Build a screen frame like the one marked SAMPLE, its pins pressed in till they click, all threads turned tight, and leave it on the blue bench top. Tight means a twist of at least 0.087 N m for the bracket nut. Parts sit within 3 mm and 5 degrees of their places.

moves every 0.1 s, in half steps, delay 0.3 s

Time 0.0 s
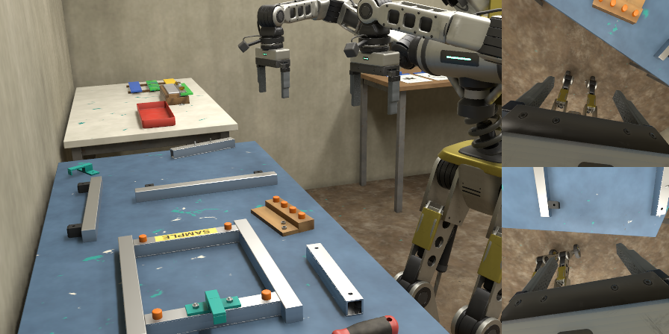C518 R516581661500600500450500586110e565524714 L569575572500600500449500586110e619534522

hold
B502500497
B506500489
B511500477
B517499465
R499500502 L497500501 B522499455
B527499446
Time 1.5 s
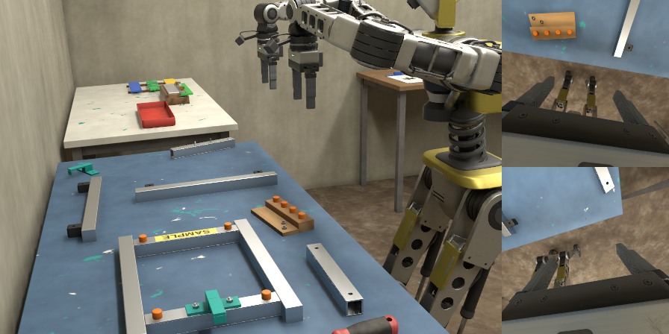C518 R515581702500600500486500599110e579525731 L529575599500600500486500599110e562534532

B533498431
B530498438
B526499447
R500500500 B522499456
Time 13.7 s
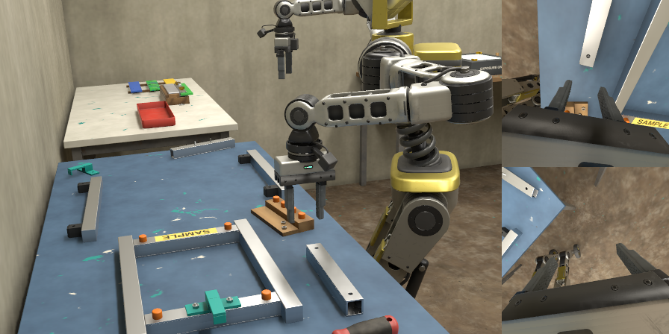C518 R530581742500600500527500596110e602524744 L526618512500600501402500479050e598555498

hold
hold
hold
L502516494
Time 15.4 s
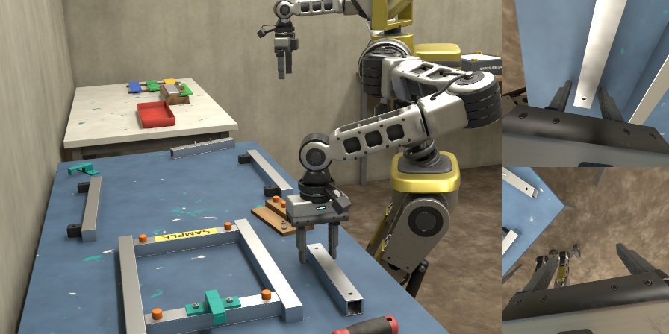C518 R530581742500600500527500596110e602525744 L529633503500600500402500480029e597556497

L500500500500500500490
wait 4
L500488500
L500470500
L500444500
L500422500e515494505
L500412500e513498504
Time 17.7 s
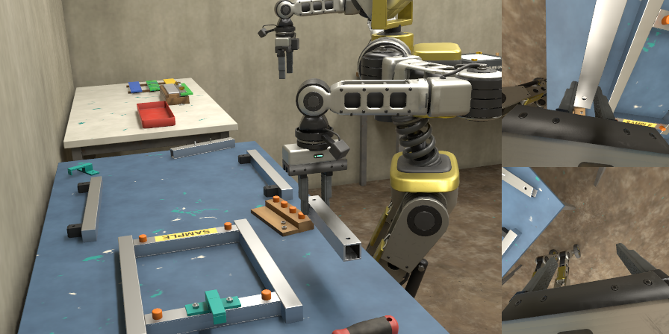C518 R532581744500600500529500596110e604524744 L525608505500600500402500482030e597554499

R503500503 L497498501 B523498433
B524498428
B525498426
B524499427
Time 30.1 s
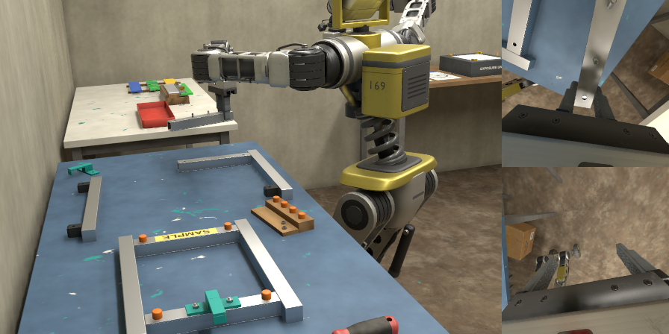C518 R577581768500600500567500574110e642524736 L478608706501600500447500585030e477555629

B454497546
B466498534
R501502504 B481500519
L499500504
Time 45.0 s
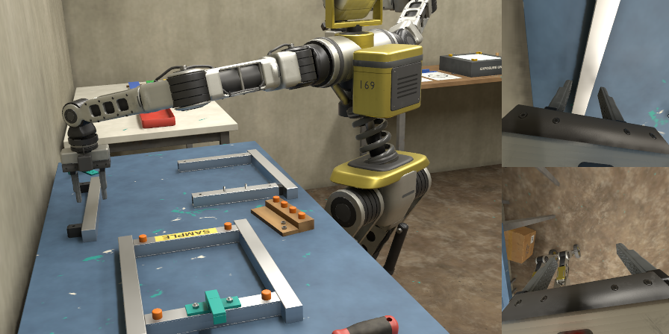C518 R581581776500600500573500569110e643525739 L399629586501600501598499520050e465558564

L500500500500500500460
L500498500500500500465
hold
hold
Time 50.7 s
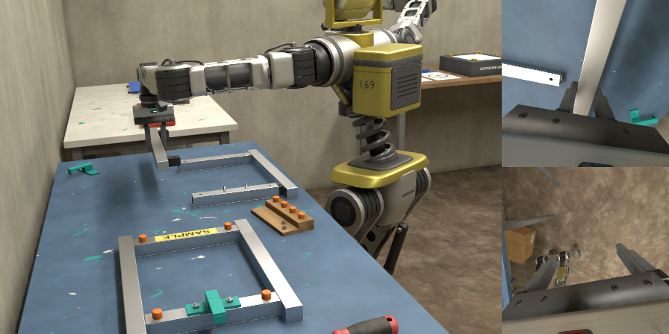C518 R581581776500600500573500569110e643524739 L430615650500600500403500477030e456556583

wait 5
L504498480
L509500459
L518502424
L525506397
L527516385
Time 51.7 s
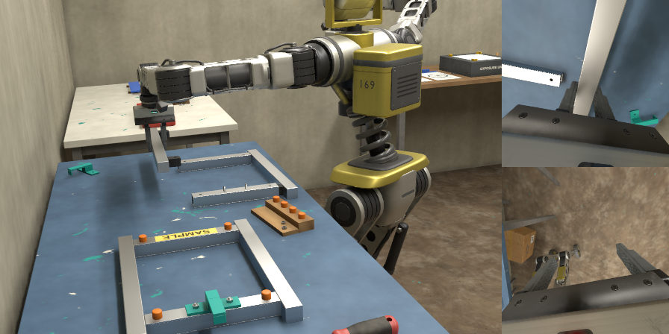C518 R581581776500600500573500569110e643524739 L431616648500600500403500477030e458556579

L525530397499498497500
L518552430
L510568463
L504564487
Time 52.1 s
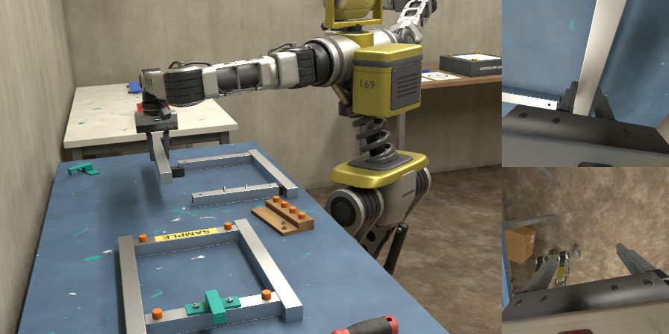C518 R581581776500600500573500569110e643524739 L435618629500600501403500477030e465555564

L501546496
L502522501
L502506501
L506502502
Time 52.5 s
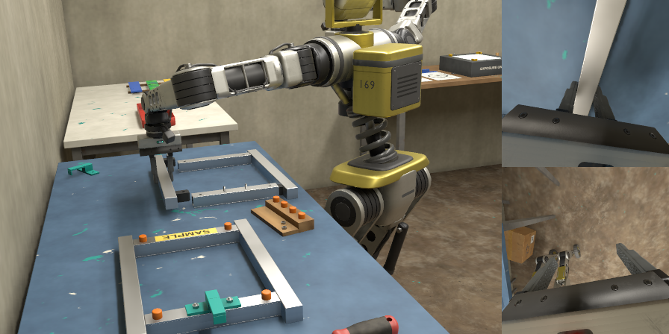C518 R581581776500600500573500569110e643524739 L438632619501600500403501477030e469556558

L513502504
L520502504
L523502505
L531502508
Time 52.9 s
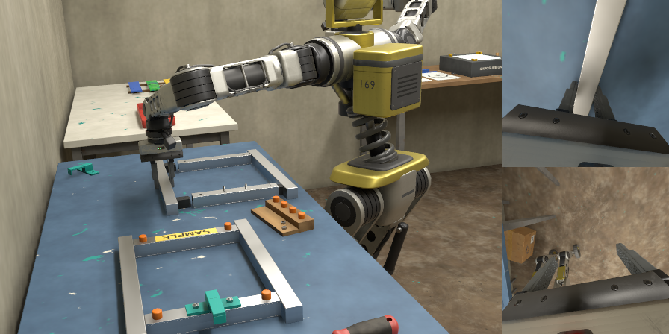C518 R581581776500600500573500569110e643524739 L438633619500600500403500476030e469556558

L537502510
L534502507
L528502505
L522502505
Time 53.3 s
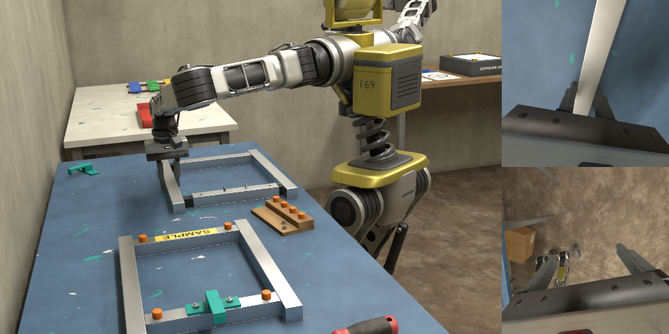C518 R581581776500600500573500569110e643524739 L444633621500600500403500476030e469556557

L520502504
L520502504
L516502503
L510502503
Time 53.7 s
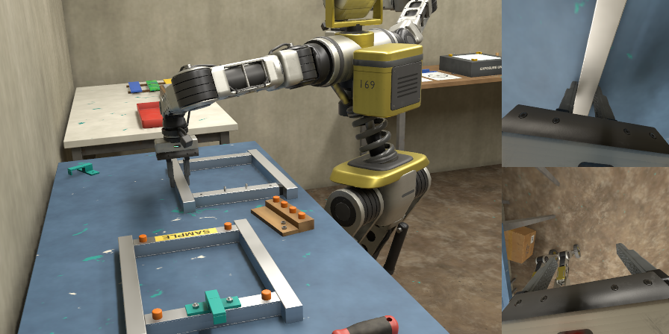C518 R581581776500600500573500569110e643524739 L449633622500600500403500477030e470556557

hold
hold
hold
hold
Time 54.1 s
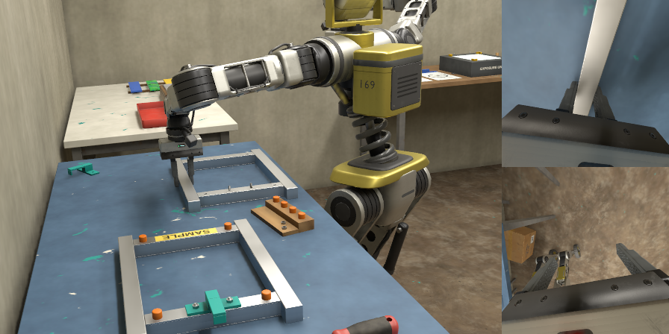C518 R581581776500600500573500569110e643524739 L451633623500600500403500476030e470556557

L504504501500500500520
hold
hold
hold
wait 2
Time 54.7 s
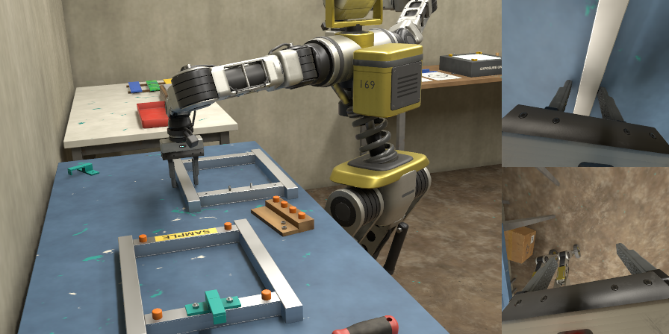C518 R581581776500600500573500569110e643524739 L452634623500600500403500476050e470556557

L498488499
L501474498
L500450500
L500428500
L500418500
L500422500
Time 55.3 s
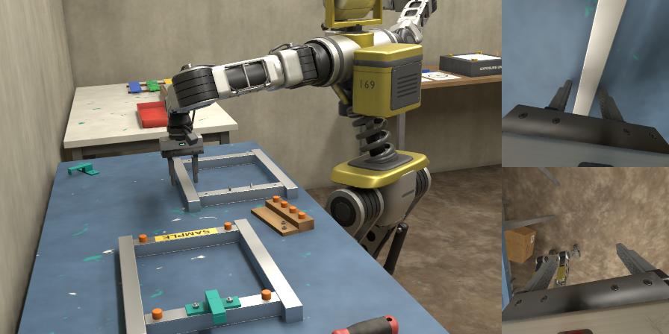C518 R581581776500600500573500569110e643524739 L452630623500600500403500476050e471555556

L500442500
L500466500
L500484500
hold
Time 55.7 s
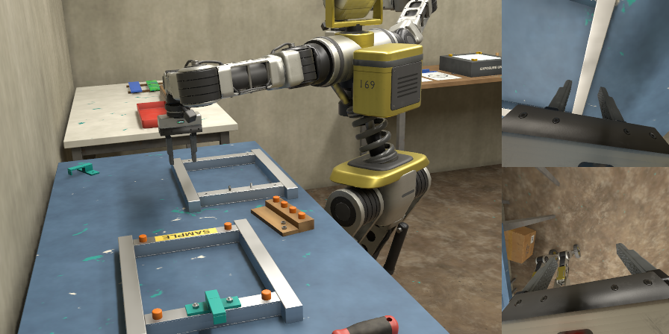C518 R581581776500600500573500569110e643524739 L452614623500600500403500476050e473553554

hold
hold
hold
B499500499
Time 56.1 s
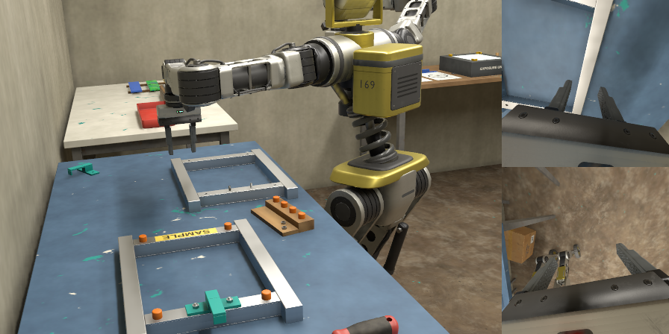C518 R581581776500600500573500569110e643524739 L452610623500600500403500476050e473553554

B494500490
B486500474
L502498501502502501500 B477501456
R505498497 L502498501 B471502443
R505498497 B467502437
B467502437
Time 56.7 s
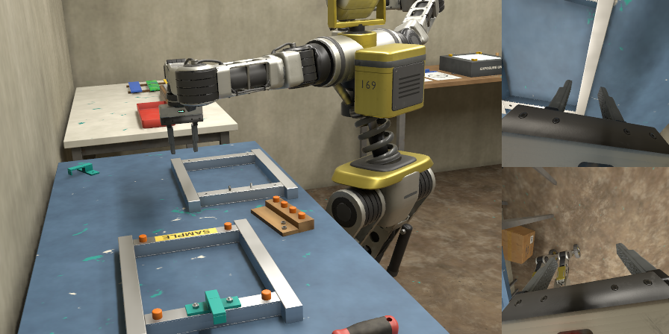C518 R594581771500600500577500563110e654524730 L455611628500600500401500484050e471553557

B471501443
B478501456
R497502503 B487500474
R495502503
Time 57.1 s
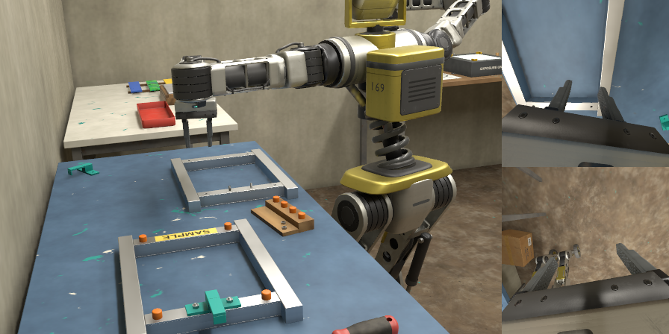C518 R625581757500600500587500550110e674525710 L463610638500600500400500500050e468553565

L498502499
hold
hold
hold
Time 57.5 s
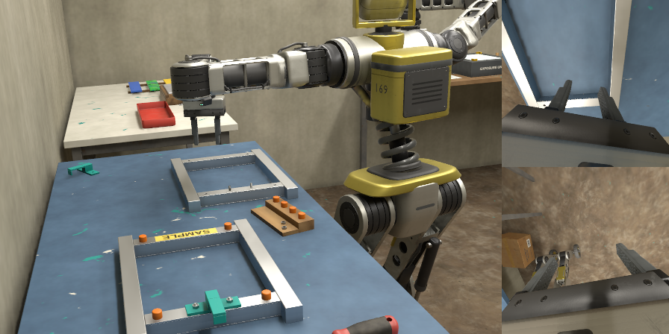C518 R636581750500600500590500544110e685524697 L467610642500600500400500507050e467553570

hold
hold
B505500497
B516500492
B529500485
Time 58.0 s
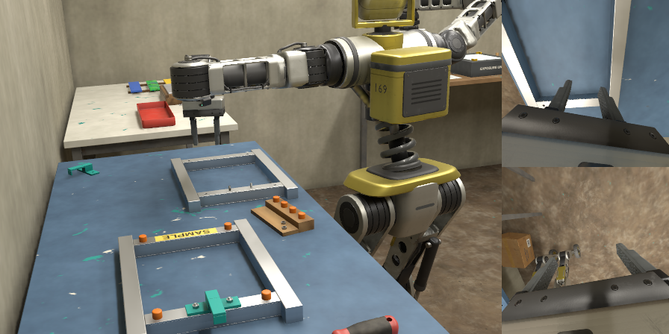C518 R635581750500600500590500544110e684524697 L467611642500600500400500507050e467553569

B542499478
B552499473
R501502503 B559498469
B562498467
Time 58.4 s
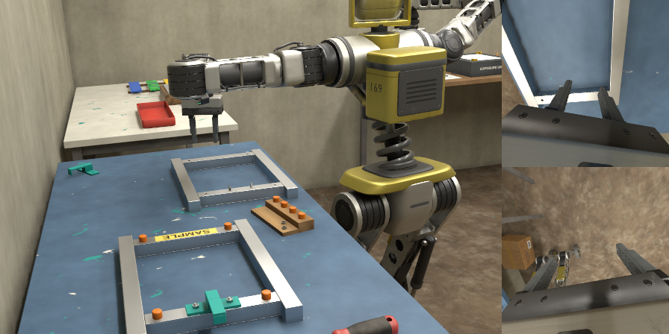C518 R636581756500600500591500541110e683524703 L464610653500600501400500510050e460553584

L501500503 B564498466
B562498467
B557498470
R501500498 B549499474
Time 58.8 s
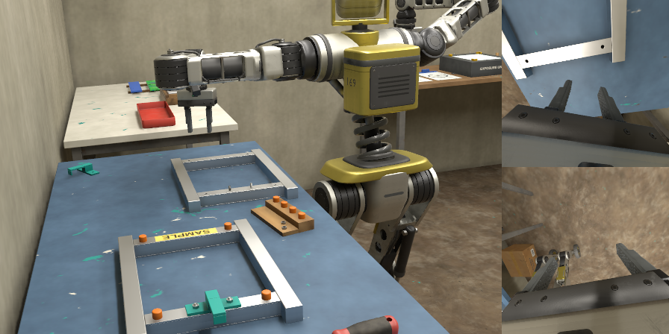C518 R639581775500600500594500533110e680524718 L458611688500600500402500519050e447553621

B539499479
B527500486
R499498497 L499500496 B513500493
R499498497
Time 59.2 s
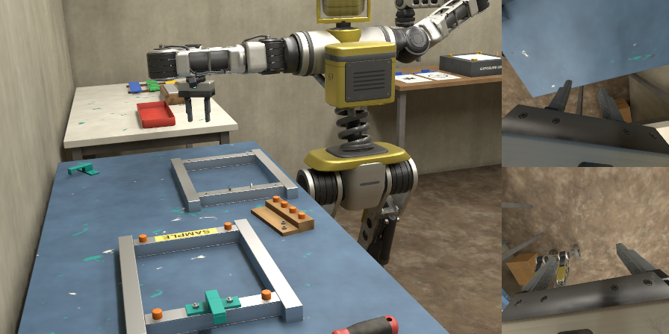C518 R643581791500600500597500524110e680525730 L456611721500600500404500527050e440553653

hold
hold
hold
hold
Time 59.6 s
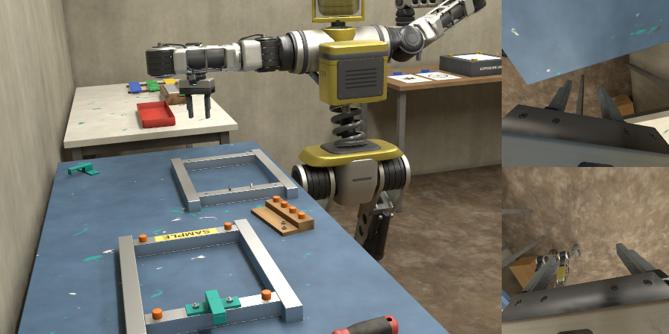C518 R644581795500600500597500523110e679524732 L455611727500600500404500529050e439553657

hold
L486502491500502500492
L469502479500506500500
L444504459500512500500
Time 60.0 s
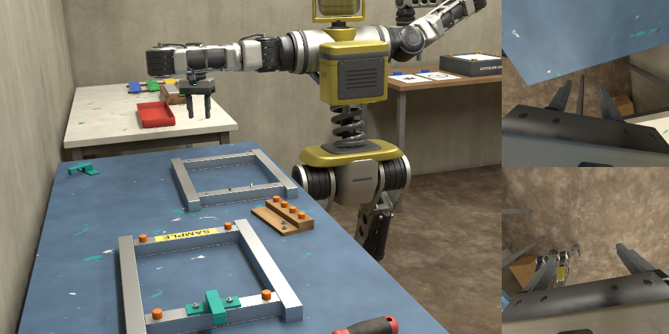C518 R644581795500600500597500523110e679524732 L455611727500600500404500529050e439553657

L420508443500518500500
L404510433500522500500
L397508429500522500500
L395508427500522500500e524492451
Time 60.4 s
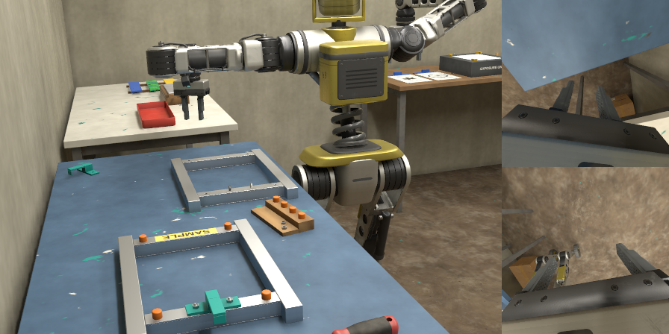C518 R644581795500600500597500523110e679524732 L447611721500600500406500535042e441551647

L395510427500524500500e518498464
L395510427499524502500e515500471
L393510428499524502500e509498484
L394510426499524502500e504504493
